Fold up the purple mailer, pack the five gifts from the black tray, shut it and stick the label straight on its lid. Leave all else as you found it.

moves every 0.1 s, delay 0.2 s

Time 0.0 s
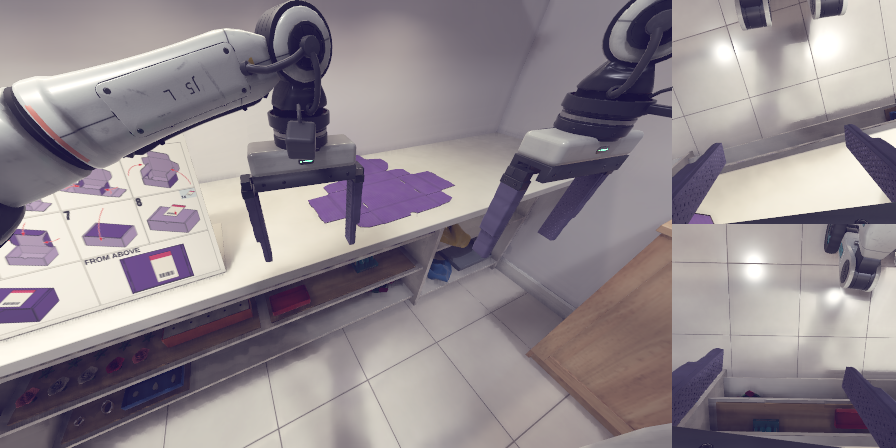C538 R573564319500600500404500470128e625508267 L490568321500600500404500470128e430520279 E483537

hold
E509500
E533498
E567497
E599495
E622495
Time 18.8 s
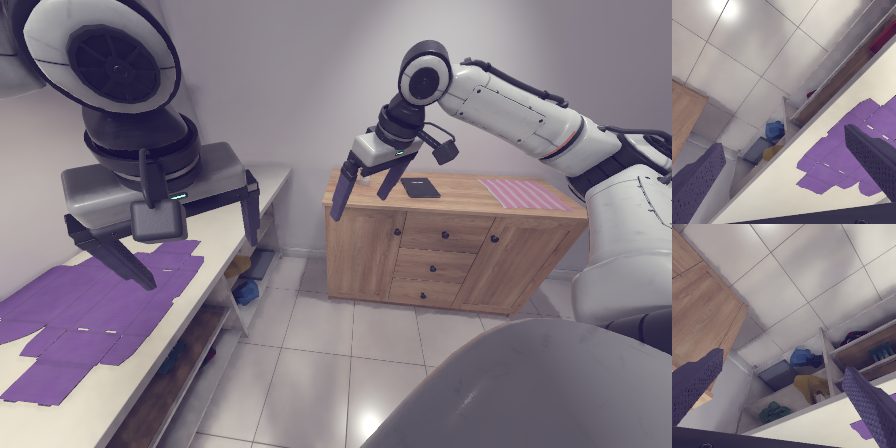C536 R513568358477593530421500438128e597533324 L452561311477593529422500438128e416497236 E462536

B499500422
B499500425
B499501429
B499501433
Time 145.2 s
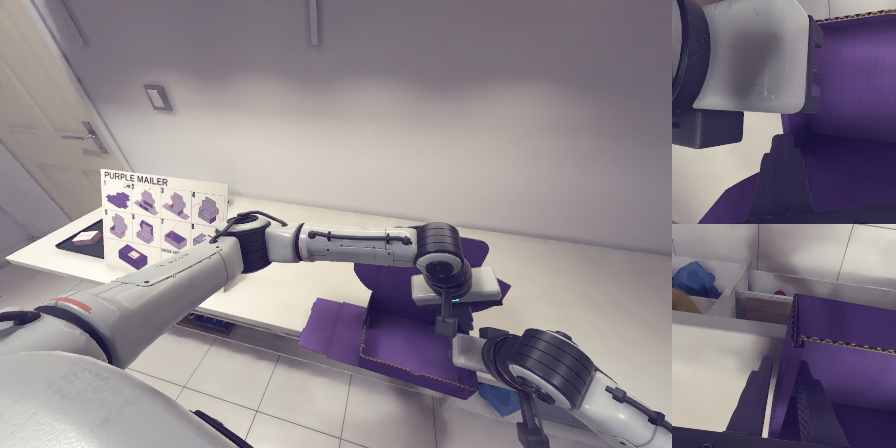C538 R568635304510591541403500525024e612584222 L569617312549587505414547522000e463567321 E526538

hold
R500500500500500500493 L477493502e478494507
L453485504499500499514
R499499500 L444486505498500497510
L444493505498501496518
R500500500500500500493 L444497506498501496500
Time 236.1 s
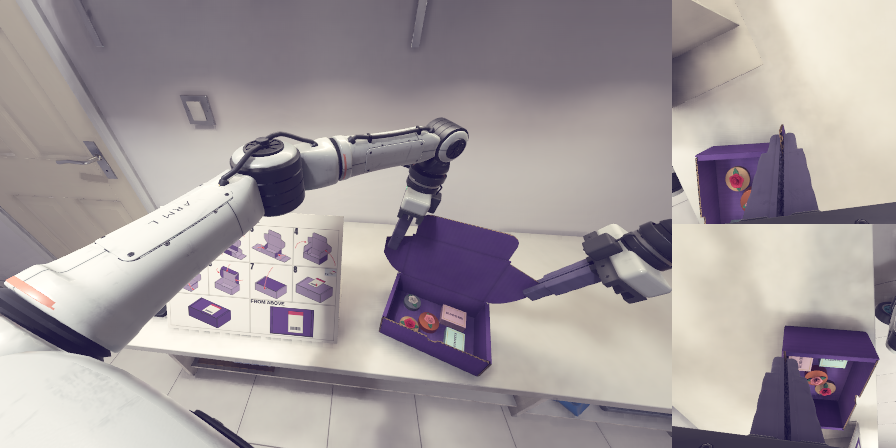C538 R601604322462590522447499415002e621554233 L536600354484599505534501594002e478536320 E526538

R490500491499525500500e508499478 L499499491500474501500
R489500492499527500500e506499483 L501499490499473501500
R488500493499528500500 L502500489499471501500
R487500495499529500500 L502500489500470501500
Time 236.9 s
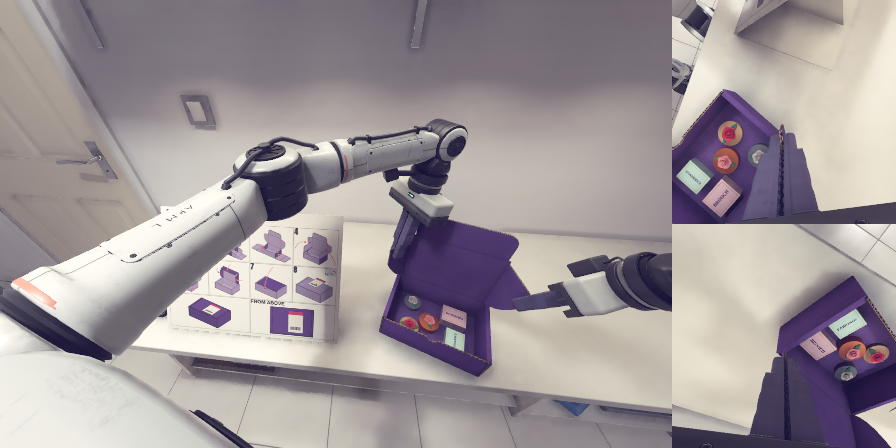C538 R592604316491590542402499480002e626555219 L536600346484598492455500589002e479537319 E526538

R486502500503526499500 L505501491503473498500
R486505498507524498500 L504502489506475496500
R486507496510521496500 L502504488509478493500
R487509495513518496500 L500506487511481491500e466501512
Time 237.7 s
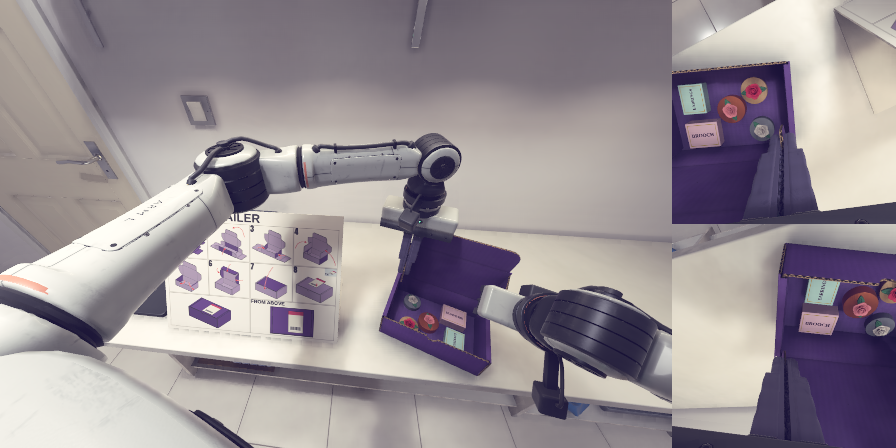C538 R580607313531577556414498550002e619563231 L539603337504600506407502537002e462539326 E526538

R499513493514498492500 L494511491515502494500
R500513494512497492500 L495511492514503495500
R501512495511497491500 L496511494514504495500
R501511495510497492500 L497509495512503496500
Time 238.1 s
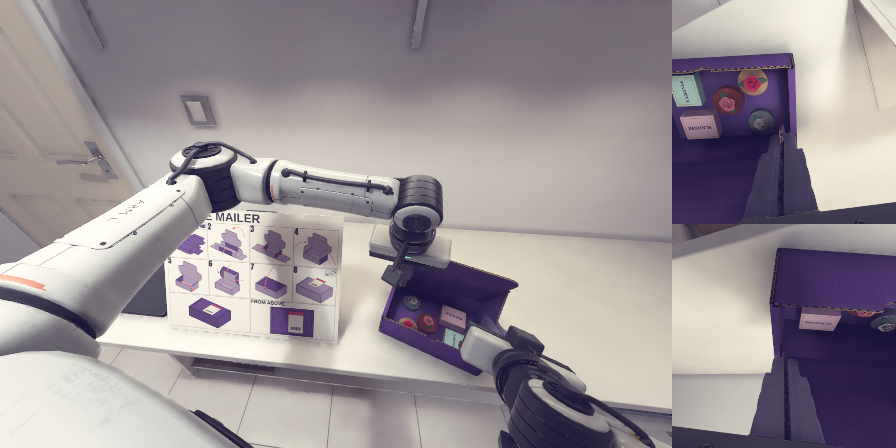C538 R578613310539557572413496550002e618572226 L537608332515594529407504537002e453540327 E526538

R500508497507498494500 L497507496509502498514
R500505498504499497500 L498504498505502499500
hold
hold
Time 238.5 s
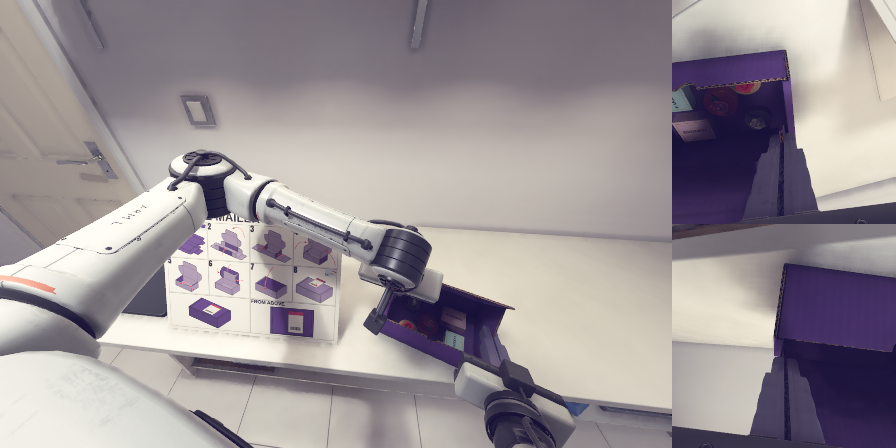C538 R578617308541539582411499545002e617577221 L535612330522586546409501542002e451543327 E526538

L500497499
L496485492
Re500500500 L492471484e498482500
L489462479e500476499
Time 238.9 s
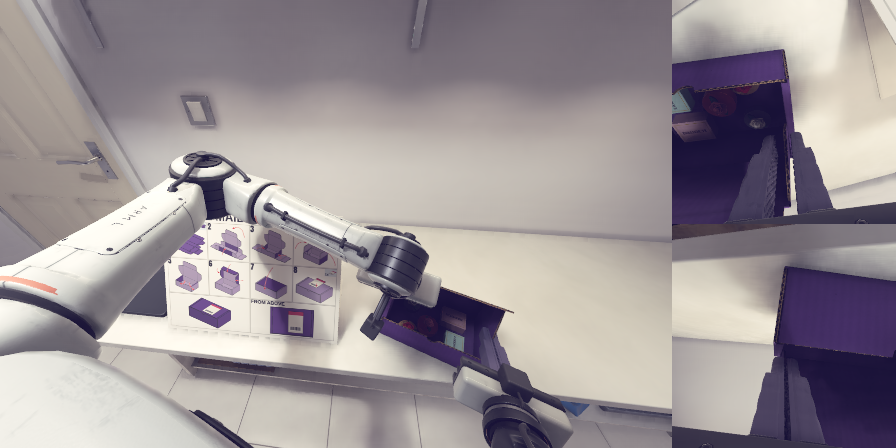C538 R578618308541538583411499545002e617578220 L535612330523585547410501543016e451543327 E526538

L489459478500500501503
L492460481500505503500
L497464486500512506512
L505471495501522511500
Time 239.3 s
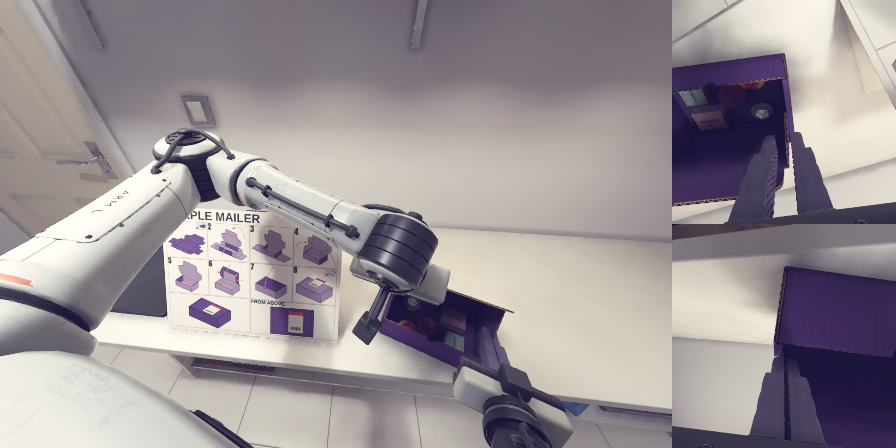C538 R578618308541538583411499545002e617578220 L531596321523585547410501543016e450534327 E526538

L513477503502531515508
L516480506501534516500
L517482506501535516507
L524490506502536515500e516490496
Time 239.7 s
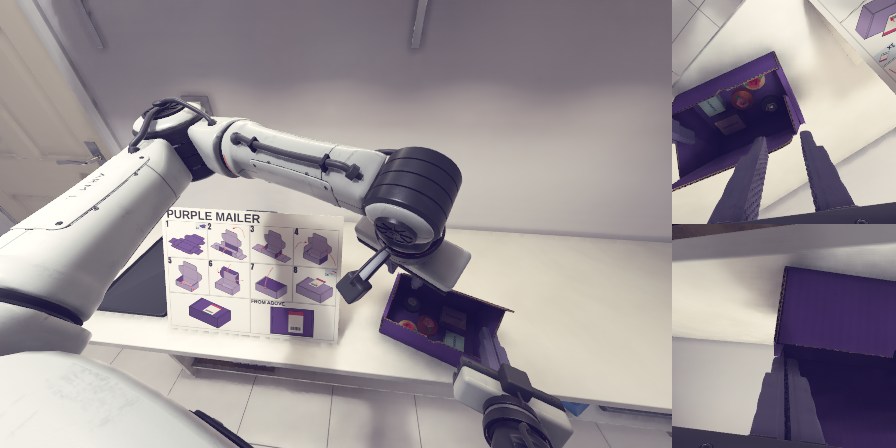C538 R578618308541538583411499545002e617578220 L533583319524588541429488569036e450526326 E526538

L531499507503536515507
L533504508503535516500
L534506508502535516506
L534506508502536515500
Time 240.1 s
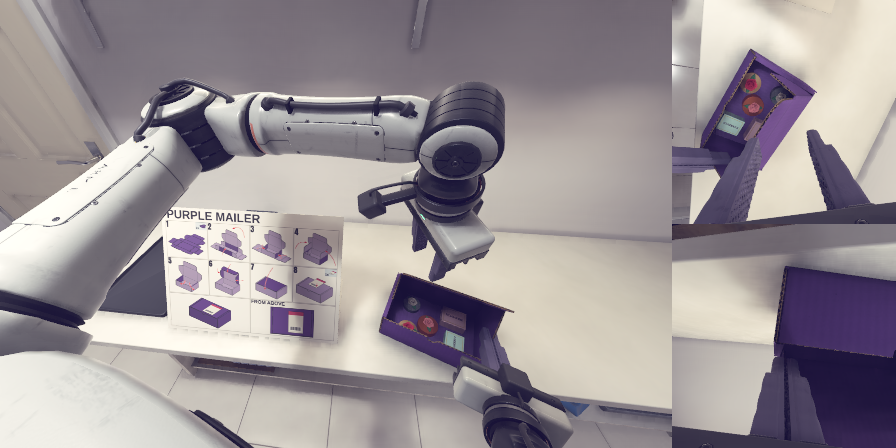C538 R578618308541538583411499545002e617578220 L543578321521593530480474595050e458522324 E526538

L532505507503533514500
L519503504502520508500
L506501502501507502500
hold
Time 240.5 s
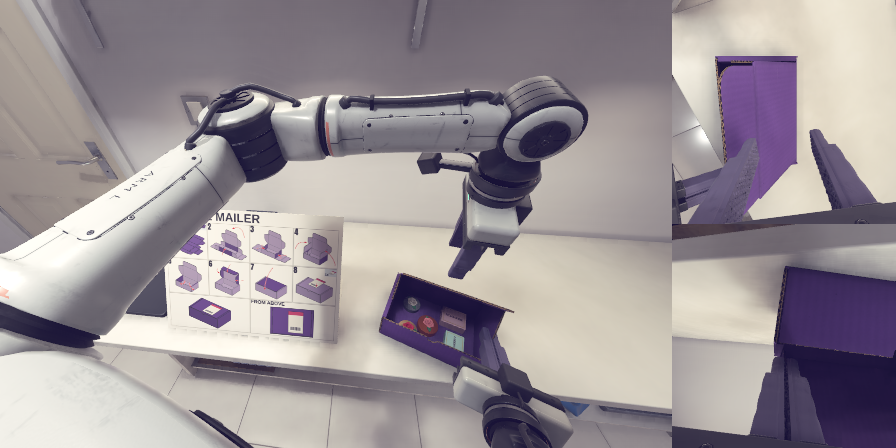C538 R578618308541538583411499545002e617578220 L558581325512597523536474590056e476523319 E526538

hold
L496509492501500500500
L491518484501501500500
L491518484e493504504
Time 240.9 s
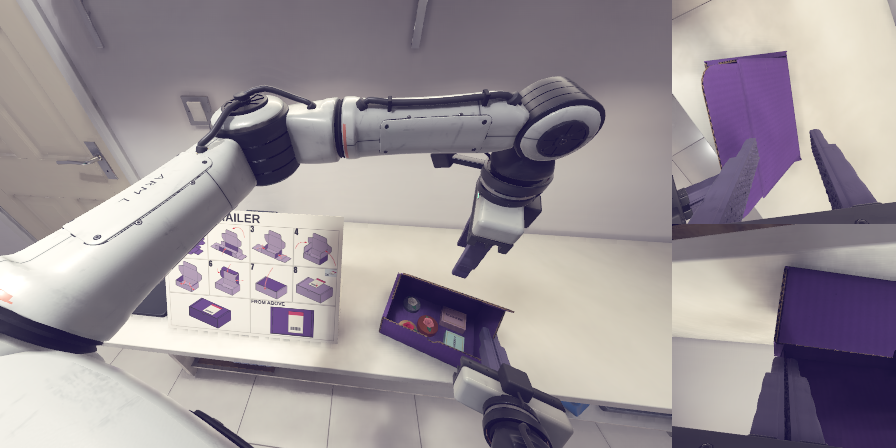C538 R578618308541538583411499545002e617578220 L560581325511597523542475587056e478523318 E526538

L493514487
L494516489498500501500
L495521491
L497524495498500501500
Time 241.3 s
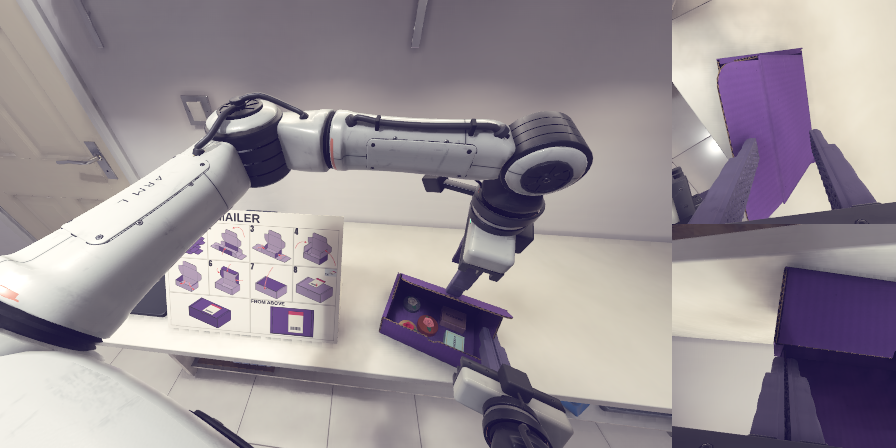C538 R578618308541538583411499545002e617578220 L556587319512596524543473586055e475525320 E526538

L500523499
L502521503499500501500
L503519506498500502500
L504516509
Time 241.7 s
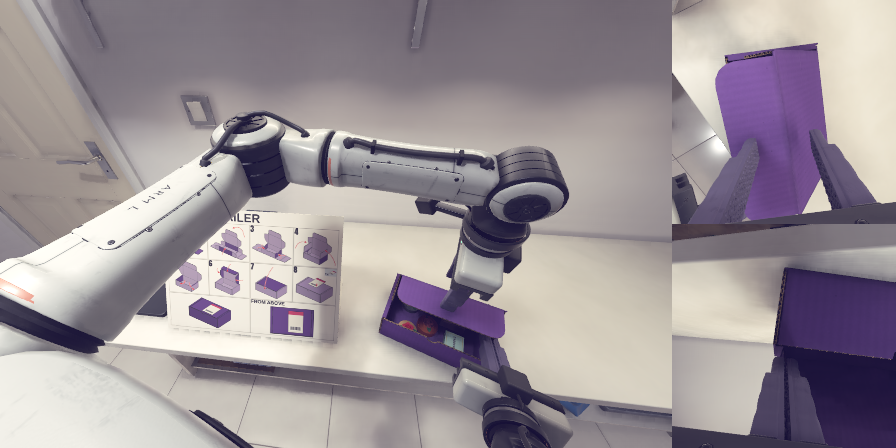C538 R578618308541537583410499545002e617578220 L555596317512597522543475587055e475530321 E526538

L504514509497500502492
L502510504493500504500
L499507500488500506506
L499502498483500508500
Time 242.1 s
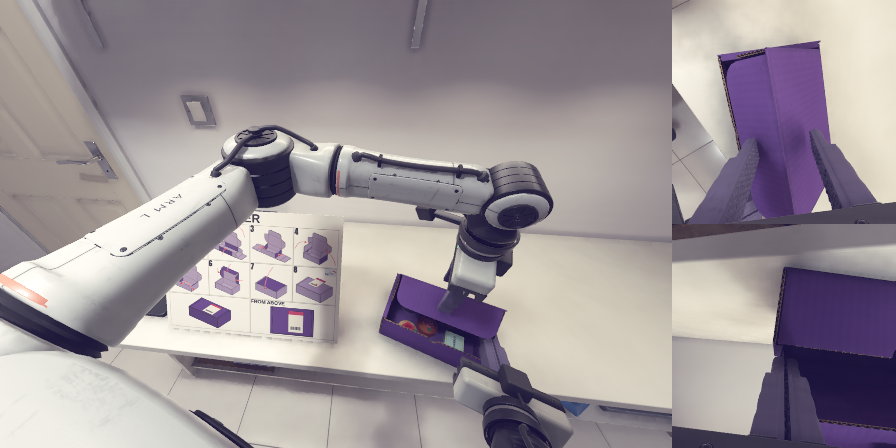C538 R578618308541538583410499545002e617578220 L557601320509598518544480588056e477533320 E526538

L498497497479500511500
R499501500500499501515 L498496496480500510500
R499500500500499501513 L499498496489500505500
hold
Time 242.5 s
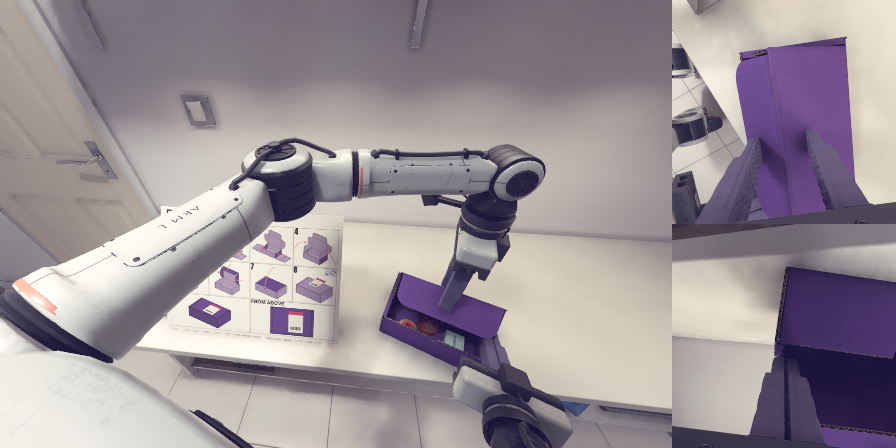C538 R578618308542538583411499545002e617578221 L556602319496600493544508589048e484537317 E526538

hold
hold
hold
R499500495
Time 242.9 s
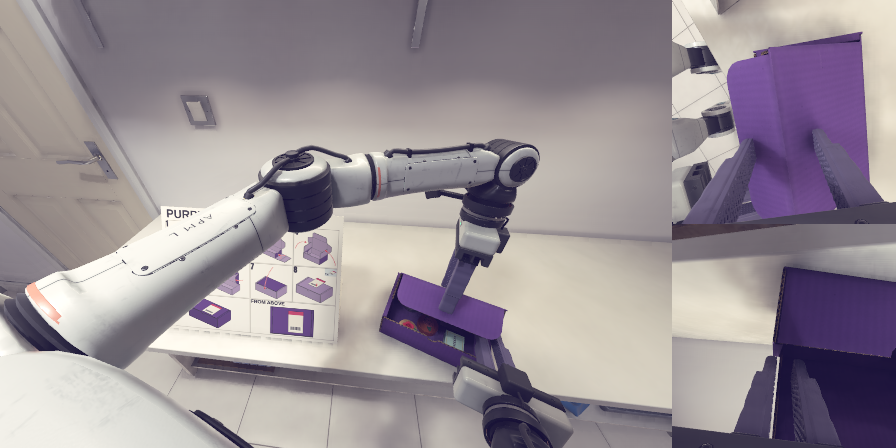C538 R578618308541538583411499545015e617578220 L556601318491598483544519588062e488538314 E526538

R494499481e501500496
R500496468
R524491464
R539491474497495499497
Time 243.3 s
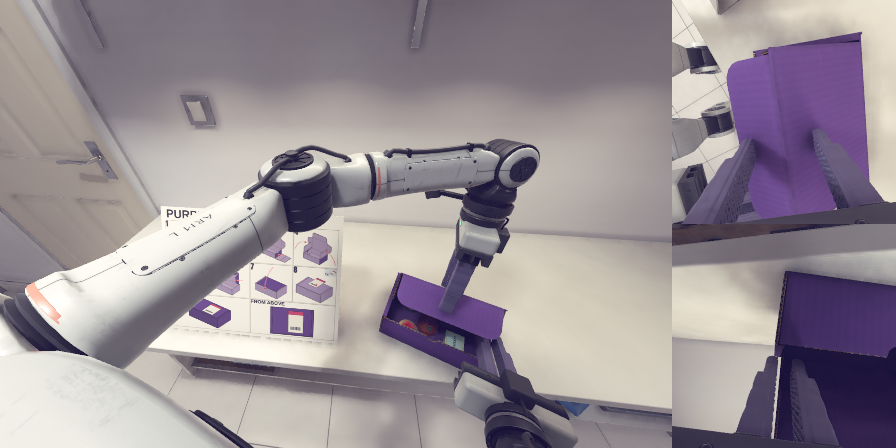C538 R577617304540539583410499544015e617578219 L556601318491598483544519588062e488538314 E526538

R532495498491482496500
R521498516486473495500
R515499519486474496500
R511498516488477497500
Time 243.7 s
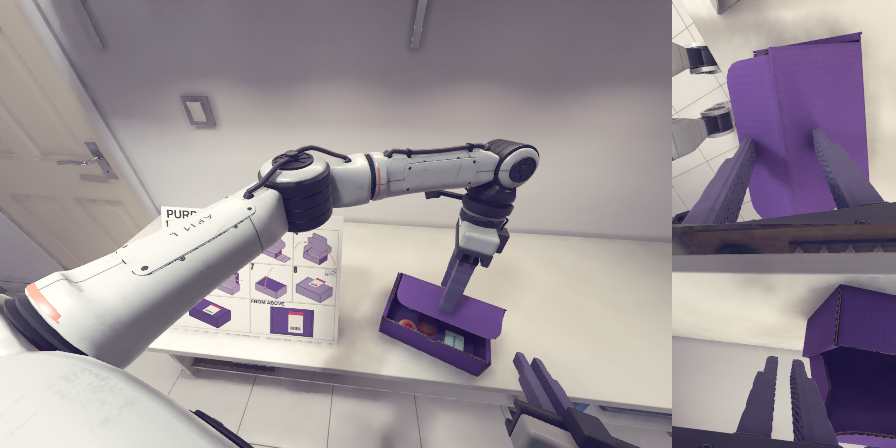C538 R589614295531543585406504533015e627563198 L556601318491598483544519588062e488538314 E526538

R511498515488478497500
R510498514490481498497e502477503
R507497512493485499500
R506499510494487498500
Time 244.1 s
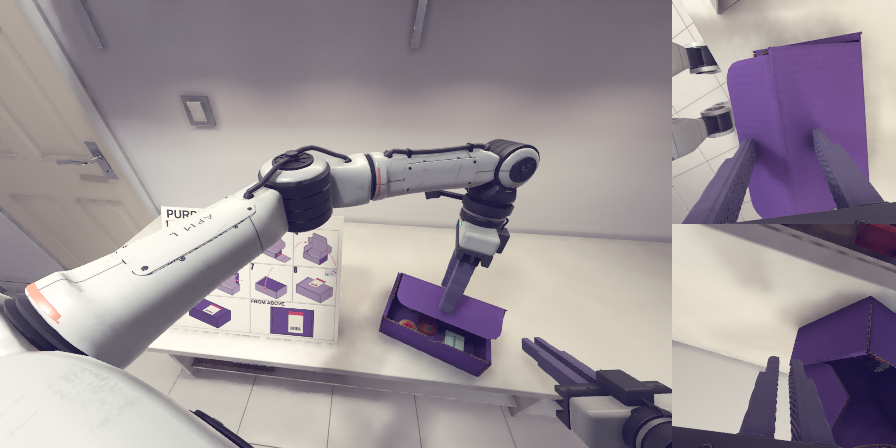C538 R595614303504559581401513495012e630548188 L556601318492598483544519588062e488538314 E526538

R505500509494488498500
R505500508494488498500e500475518
R506500508494489498500e499473522
R508499509494489498503e498480521 Le500498501
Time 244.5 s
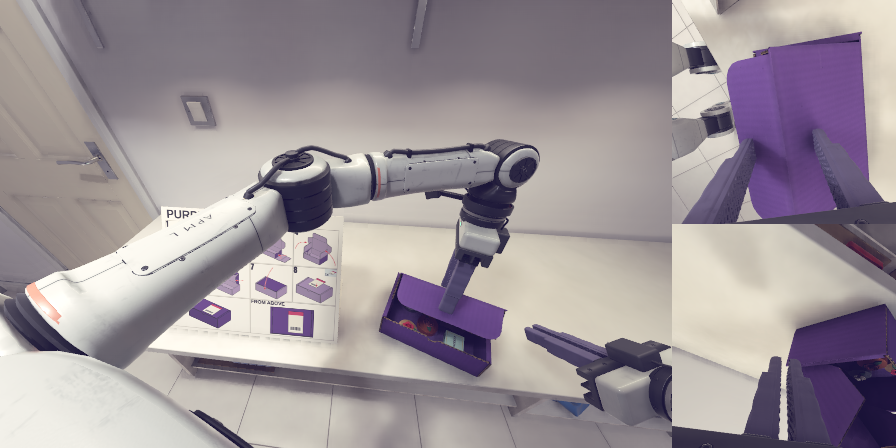C538 R598613307489566574405514473007e630540193 L556601318492598483544519588062e488538314 E526538

R505501512492487497503e498492525
R500503516492484497503e499504528
R497505518491483498503e498512532
R498505518491483498493e496512533
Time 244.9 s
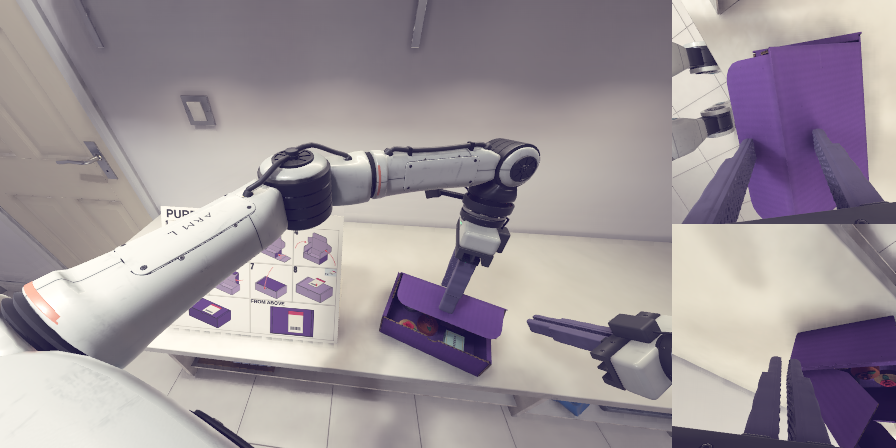C538 R601612312479574564412514455007e630531202 L556601318492598483544519588062e488537314 E526538

R496507521491482497500e491509544
R492510526491480496500 L500501500
R489511529490479496500
R485512530490480496500
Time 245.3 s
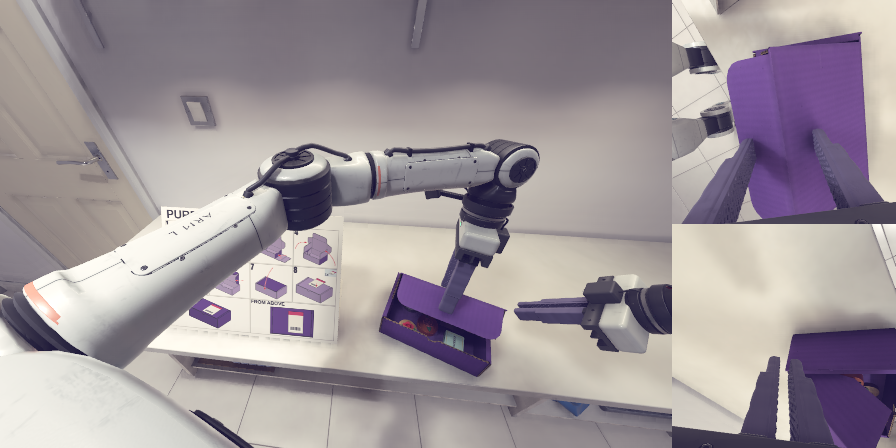C538 R600615321466582545428508431009e627536219 L556601318491598483544519588062e488537314 E526538

R472514531492484497500
R458517532495490498500
R450518530498496498500e463509537
R451515523e472504526
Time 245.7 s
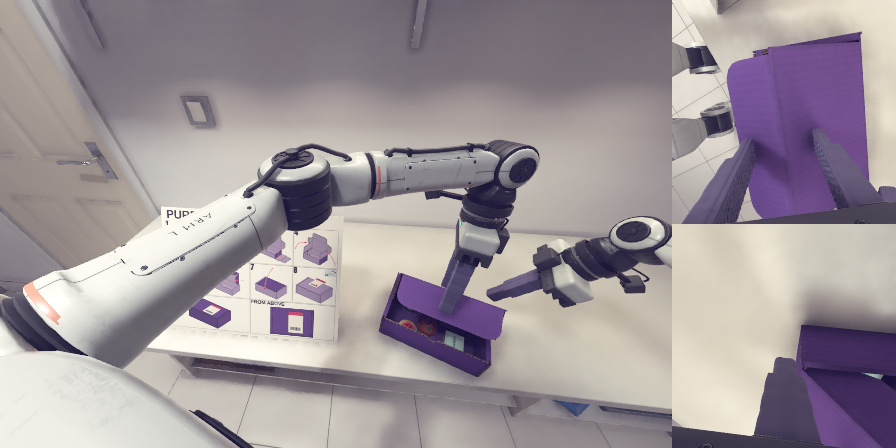C538 R591621334459589521452499412000e613542247 L556601318492598483544519588062e488537314 E526538

R464509511
R479506500
R492502498
hold
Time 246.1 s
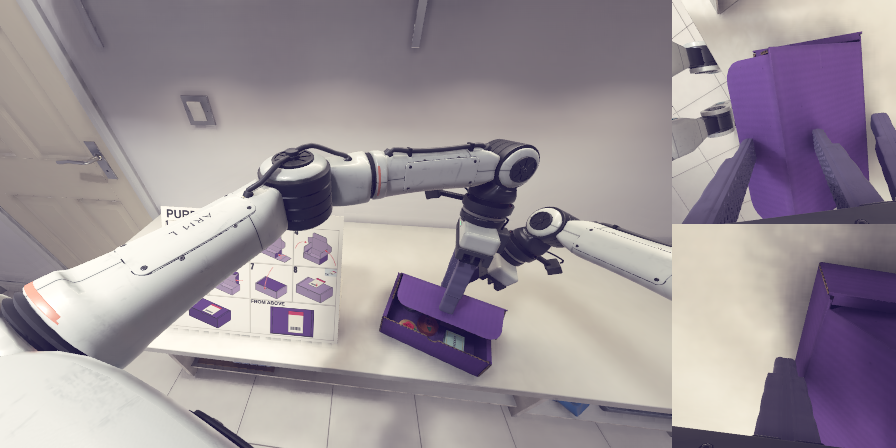C538 R570627343460590518456498410000e601545259 L556601318492598483544519588062e488537314 E526538

R500500500
hold
L501502501503500499490
L501504503512500494500
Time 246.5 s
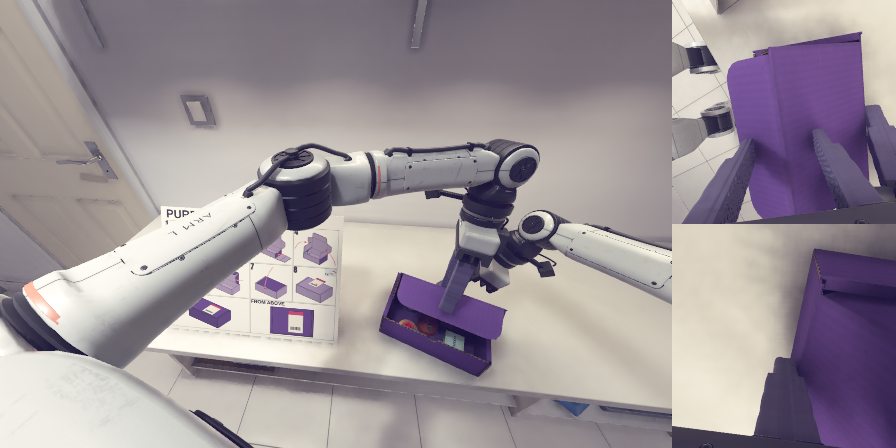C538 R568627342460590518455499410000e601545258 L556601318492598483544519588062e488537314 E526538

L502506504519500490481
L501508504522500489500
L501509502522500489497
L499513498520500490500e486493506
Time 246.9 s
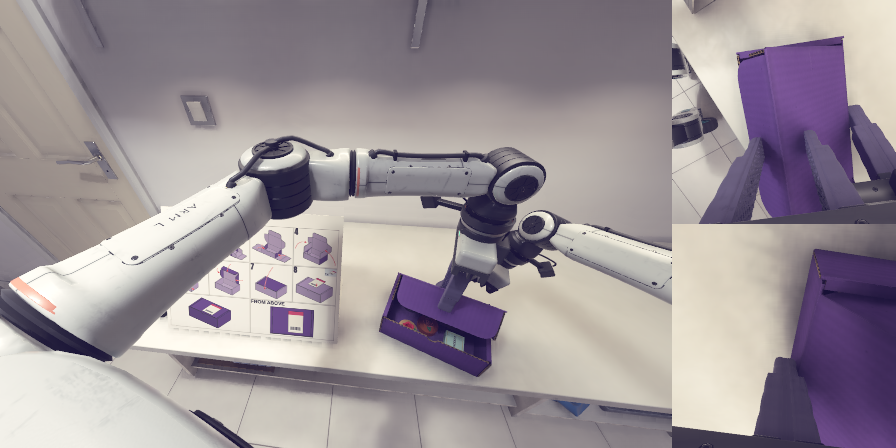C538 R568627342460590519455499410000e601545258 L557603319502600504545496589043e482536318 E526538

L497517495519500491500
L496520493519500491500
L495521493518500491500
L496522494516500492500
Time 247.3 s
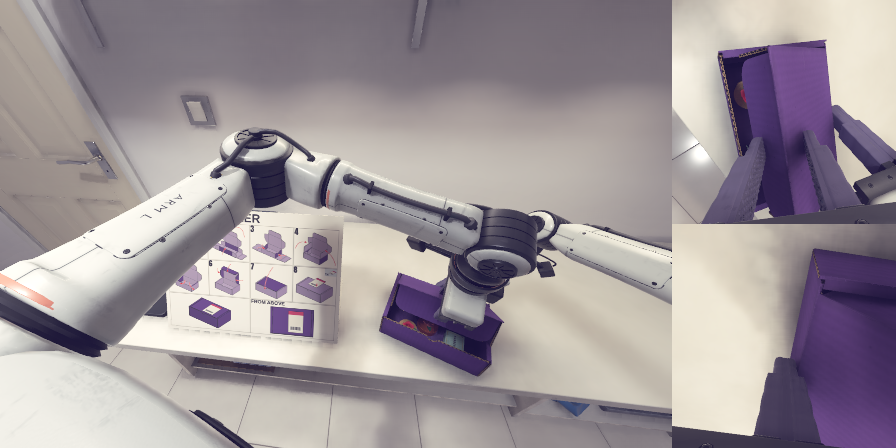C538 R568627343460590519455499411000e601545258 L556608317517592534541462583041e475533321 E526538

L497519495513500494503
L499510498507500497500
hold
hold
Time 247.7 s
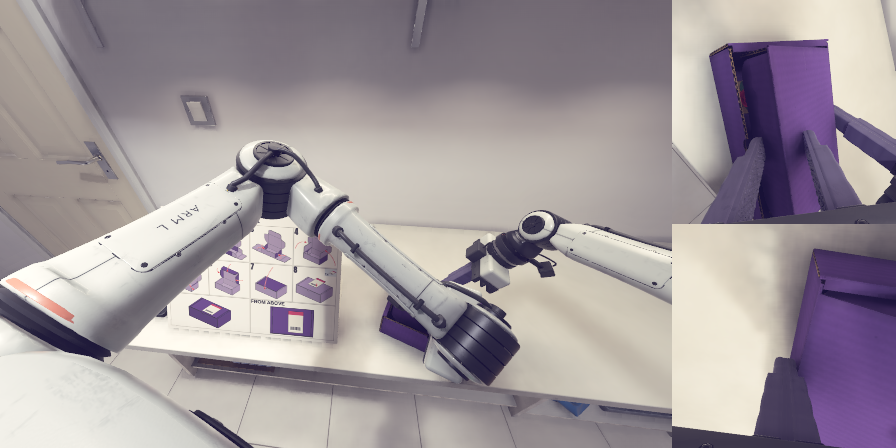C538 R568627342460590519455499410000e601545258 L554616314527580554536439571042e479537320 E526538

L500500501499500500497
hold
hold
L498501498492500505514
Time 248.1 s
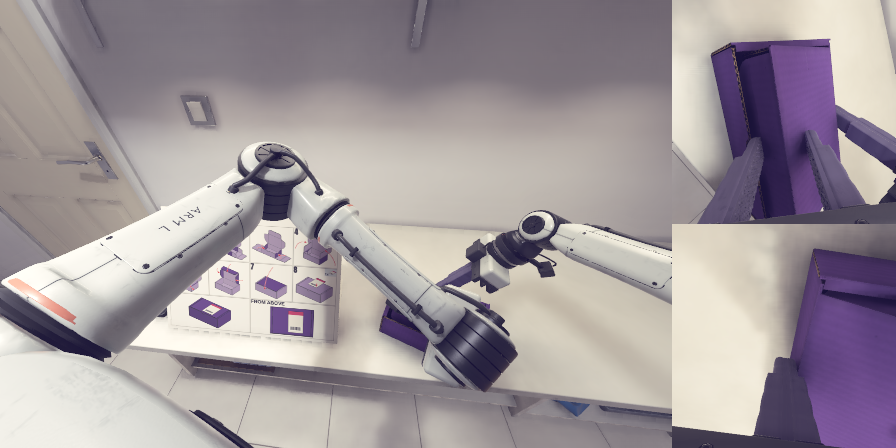C538 R568627342460590519455499411000e601545258 L554617314527580554536440571045e479537320 E526538

L496502495483500509515
L496503493479500510500
L497504492480500510500
L499504494487500507500
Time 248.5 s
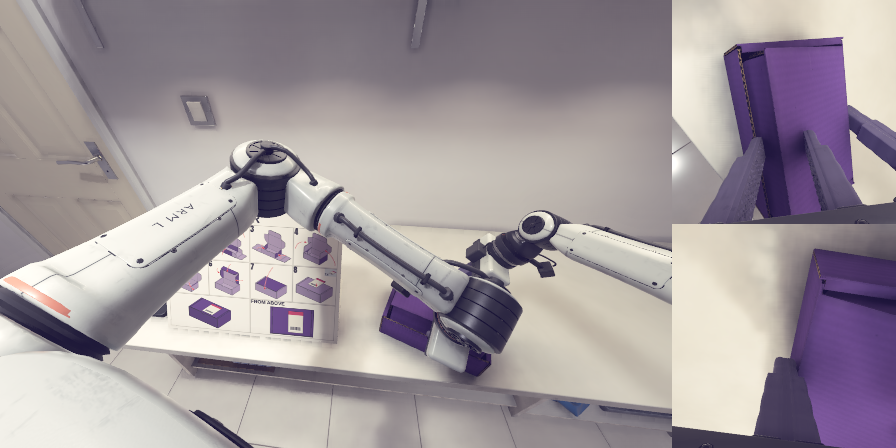C538 R568627342460590519455499410000e601545258 L553617313520589540540455580042e477537321 E526538

L499505496493500503500
L499508496495500502500
L499509497496500502500
L499511498497500502500e503503499
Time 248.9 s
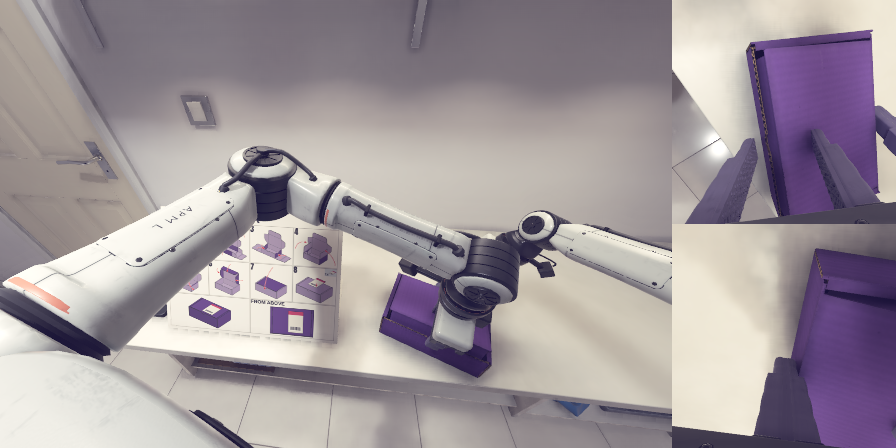C538 R568628342460590518455499410000e601545258 L552618311512597523543474587058e475539321 E526538

L500511498497500501500
L500511499
L500511500
L500507500
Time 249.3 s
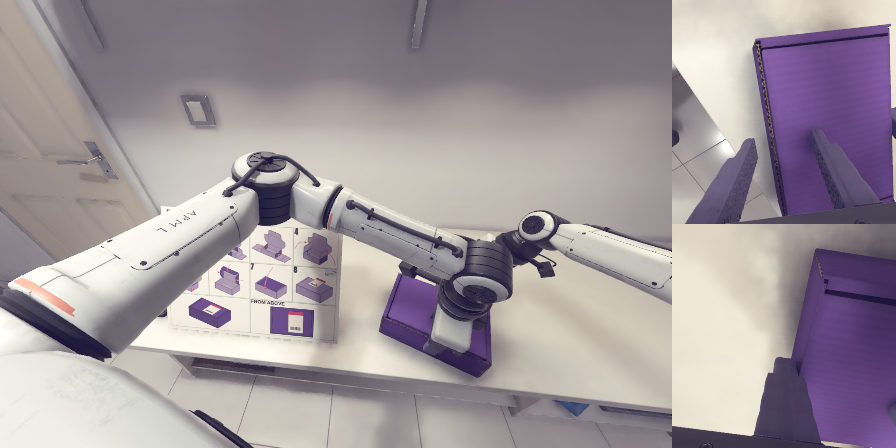C538 R568628342460590518455499410000e601545258 L552623310510598519543479588058e476541321 E526538

hold
hold
R507496503 L500496500
R515490505 L500487500
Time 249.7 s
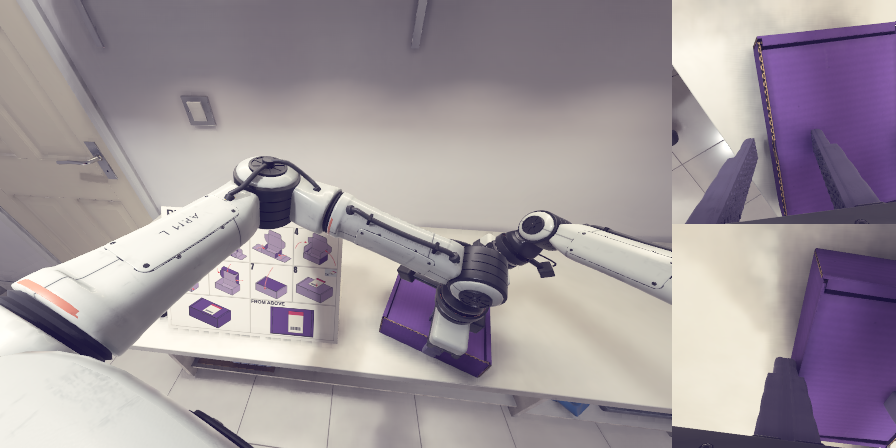C538 R568628342460590519455499410000e601545258 L552625310510598519543479588058e476542321 E526538

R520480500 L500474501
R522472493500501500518 L499464501501501500496
R518475490500504500500 L497458506505501498500
R513480490500507500524e516481485 L493455513509501496493e486470503
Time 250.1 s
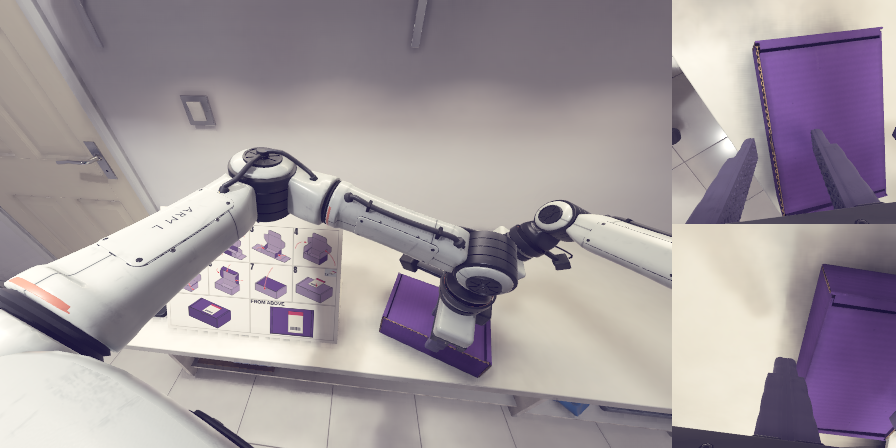C538 R575621343460590519455499411000e602544258 L552617310510598519543479588058e475539321 E526538

R511480487499513499500 L487453523515501492500
R510477484499519499500 L483453530521502488497
R506477481499524500500 L480454534524502486500
R504478481498527500500 L478456538525502486497
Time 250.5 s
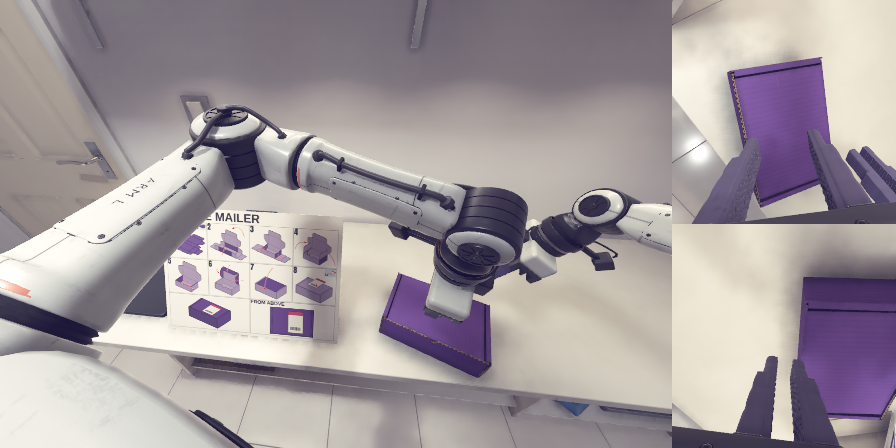C538 R581611337465590524441499419024e610535250 L548596317520591536542459581048e468527323 E526538

R501481482498528500500e506465477 L475459539524503487500
R497484484498529500500e499465484 L472461539523503488500
R493488485498529500500e497475490 L469463540521502488500
R490490487498529500500e497485495 L467466540518502489496
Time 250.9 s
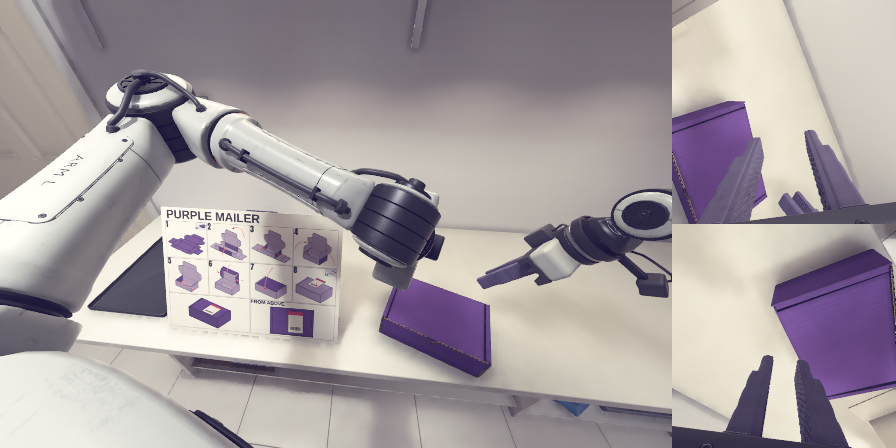C538 R582602329478591535414498450024e617521237 L537577334539565565532424557045e448519325 E526538

R487492489498529500500e491484503 L465468540516503490500
R484493491498529499500e486482509 L463470539515503491500
R482495491498529499500 L460472539514502491500
R482496491498529500500 L459473539512502492496
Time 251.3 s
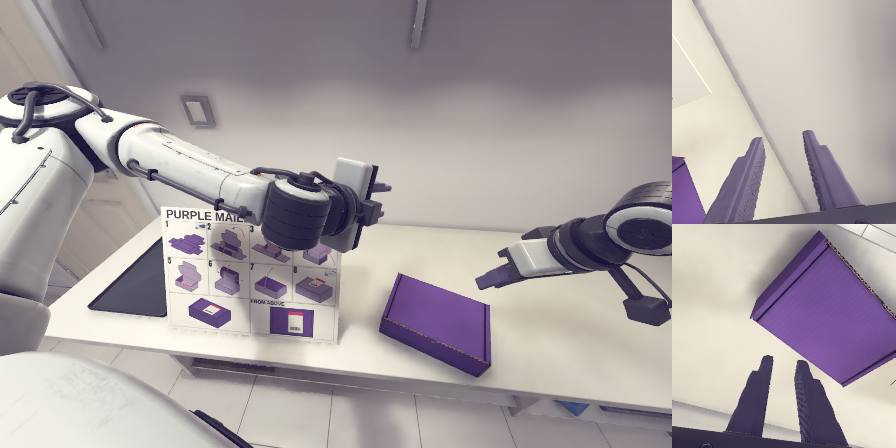C538 R577598324496592540400499492024e615511234 L522562352551538577520408533041e420521321 E526538

R482497491498529500500 L456476537511502493500
R483496492499527500500 L453479535511502493500
R489498495499517500500 L450482534510501493500
L449483531508501494496
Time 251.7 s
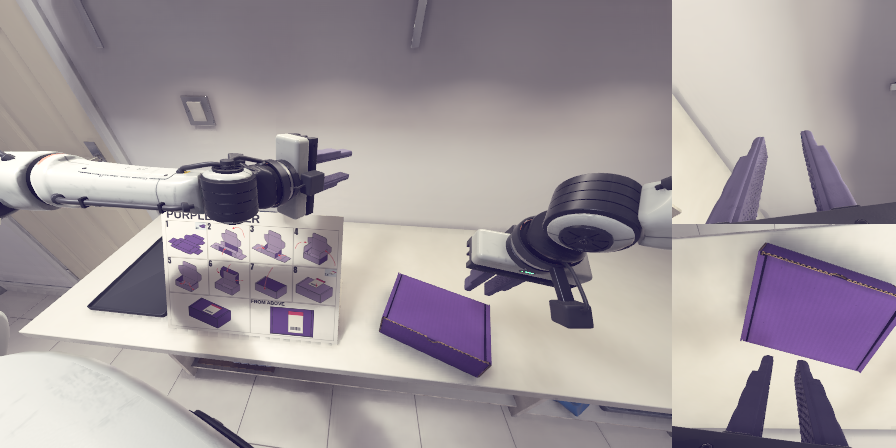C538 R569596320513593535406500535024e605503242 L503550368557517580510401514037e392532307 E526538

L447487527506501495500
R500500500 L445491525505500496497
L442495522504500497500
L441497519503500498500e487515467
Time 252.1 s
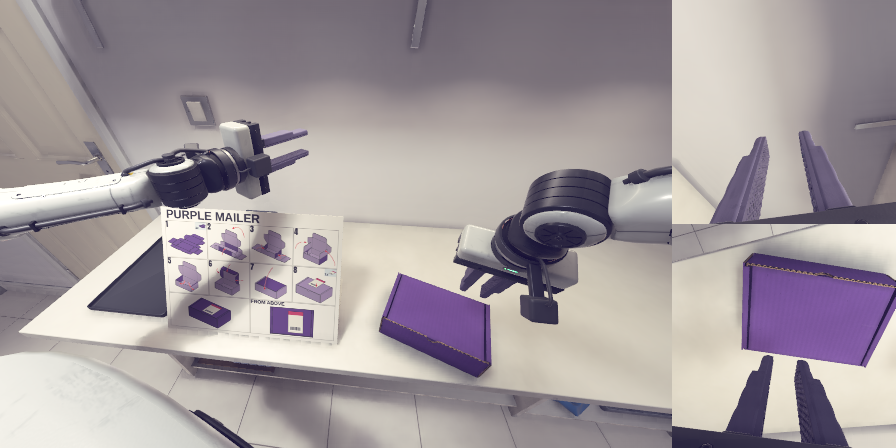C538 R568595319517593533410500545024e601501245 L479544382559503581501400503030e377540289 E526538

L441500517502500499500e490514472
L442501516502500499500e493505479
L441504515500501500500e495498483
L441505515499502501500e496496488
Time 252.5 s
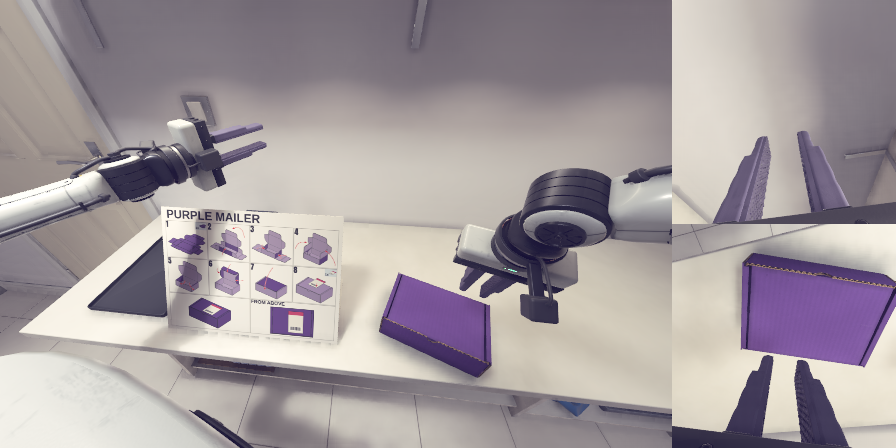C538 R568595319517593533410500544024e601501245 L452543390559498581499400498030e371546275 E526538

Re497497500 L441509514497503502500e499495496
L442511512496505503500
L445519510495506505500
L450528508493506506500
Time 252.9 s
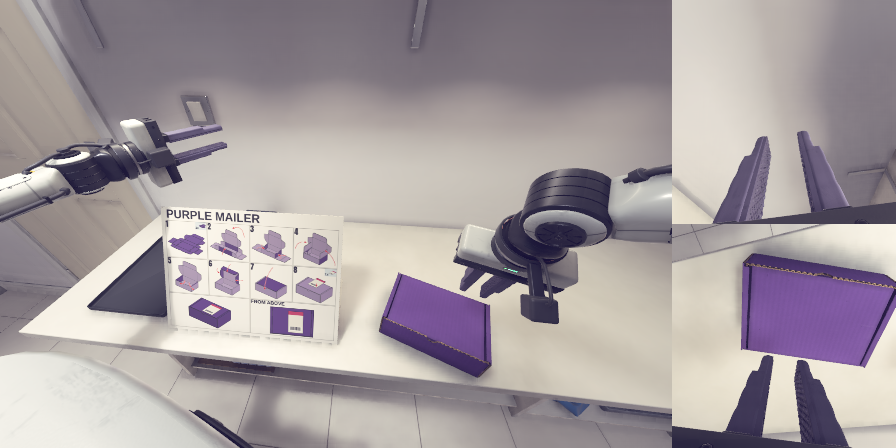C538 R568595319517593533410500544024e600500245 L426546396562501578501400501030e369544269 E526538

L460540504492505506500
L473552499492504507500
L487558494492502508500
L497560491493501508500
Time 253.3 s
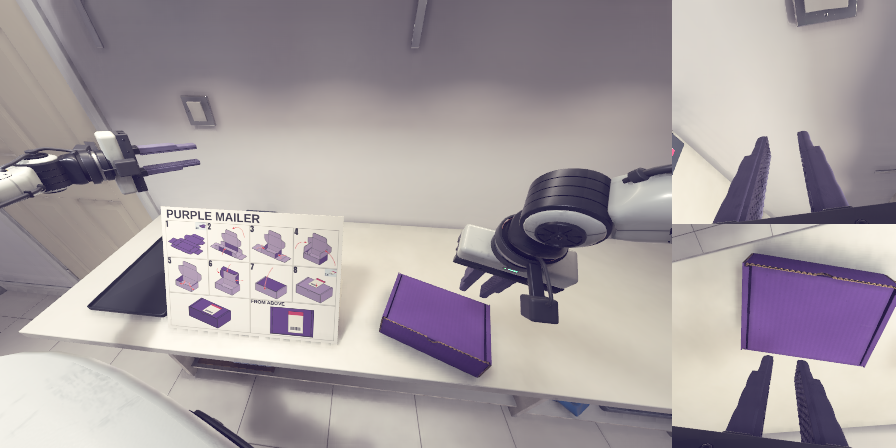C538 R568595319517593533410500544024e600500245 L405561398568515571510401511030e371542276 E526538

L503561489494500507500
L507561486494499505500
L511559483495499504500e501504499
L512553482496499504500e501504499
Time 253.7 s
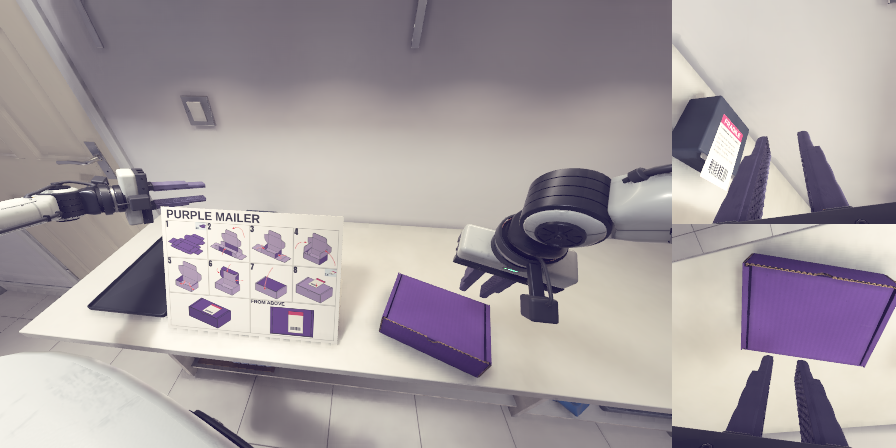C538 R568595319517593533410500544024e600500245 L405588394567530568521405521030e372542279 E526538

L508532489e501503500
hold
hold
hold
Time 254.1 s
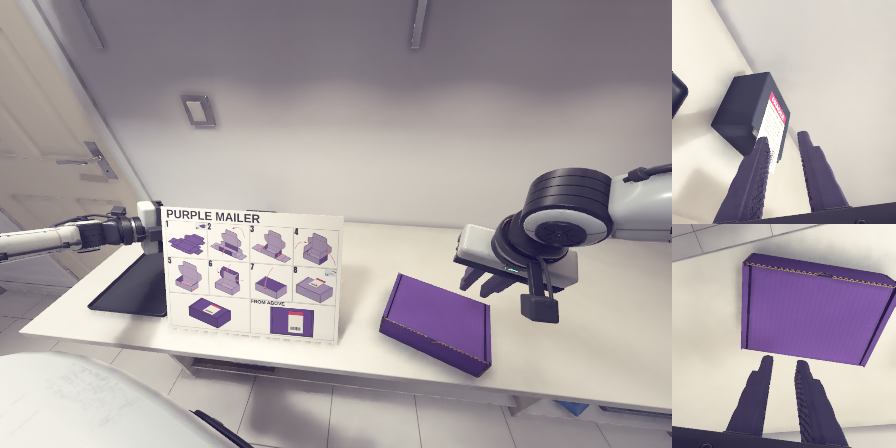C538 R568595319517593533410500544024e600500245 L409606388565535567524406525030e372543279 E526538

L506514499501499495500
L511526499502497490500
L511528502503496491500
L512525503503496493497
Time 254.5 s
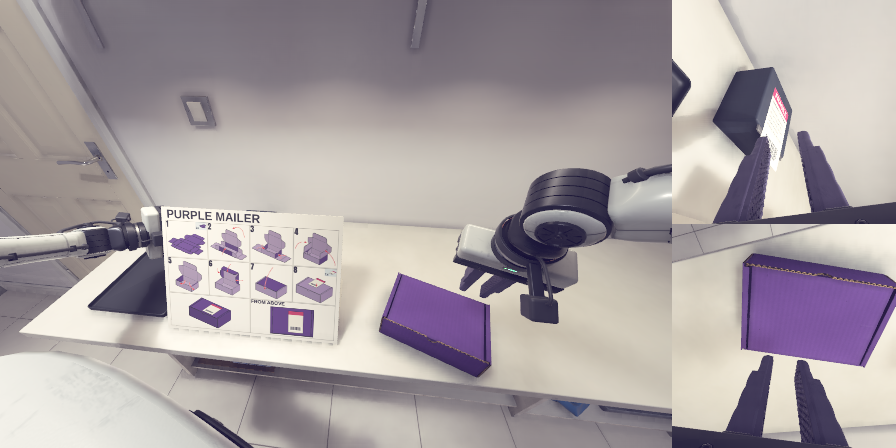C538 R568595319517593533410500544024e600500245 L411610388566531568519405525030e373544281 E526538

L516518505502497495500e514510520
L518511507500499498495e508509509
L519505508e504506504
L518501508
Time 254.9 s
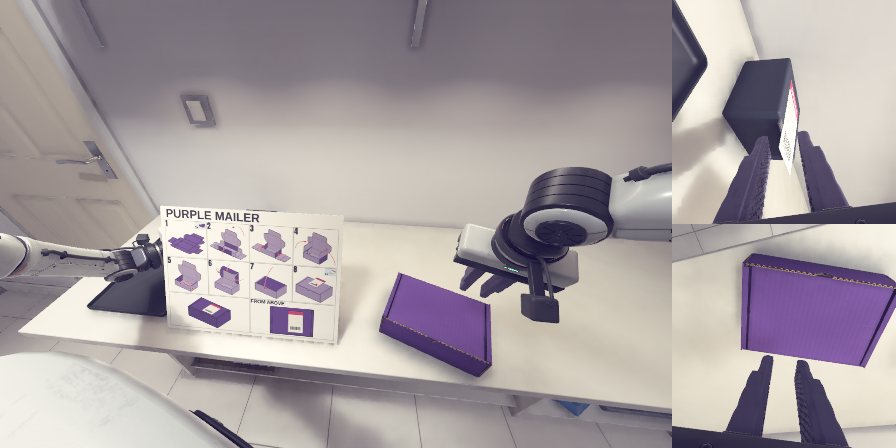C538 R568595319517593533410500544024e600500244 L417619389566522572509403522030e380546293 E526538

L512501505
L504500503
hold
L500499500500500500475
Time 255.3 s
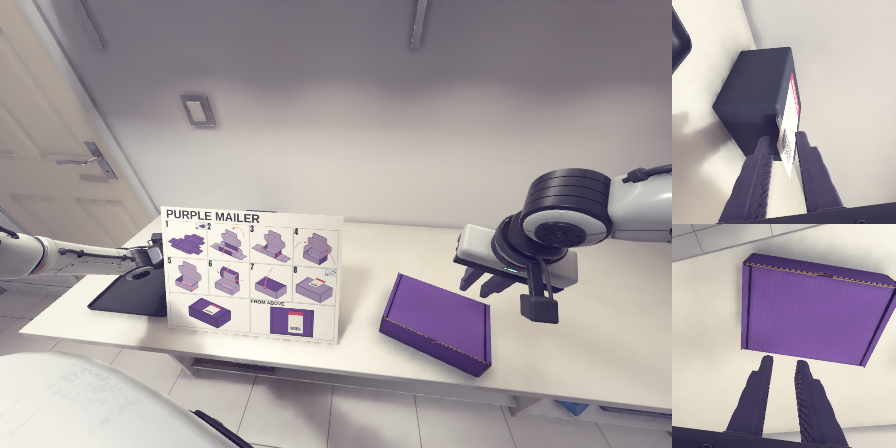C538 R568595319517593533410500544024e600500245 L423621392566523572509403522025e382548295 E526538

hold
hold
hold
hold
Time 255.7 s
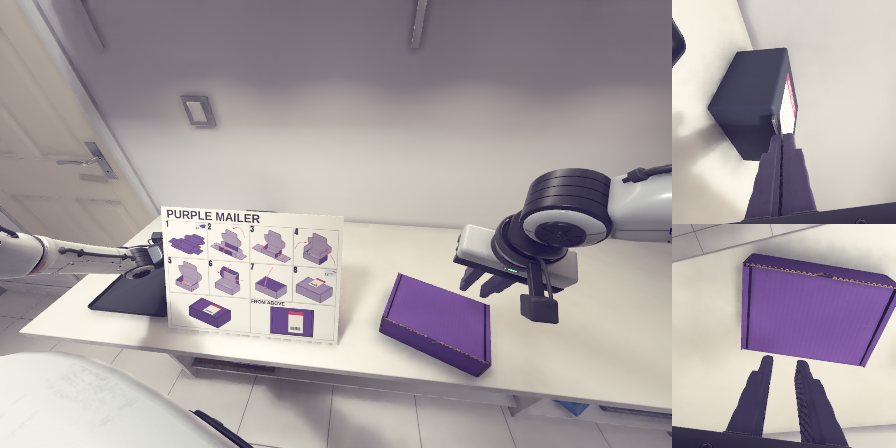C538 R568595319517593533410500544024e600500245 L423620393566522572508403522000e381548295 E526538

L500496499
L500486501
L499476504
L496471507
L489470511
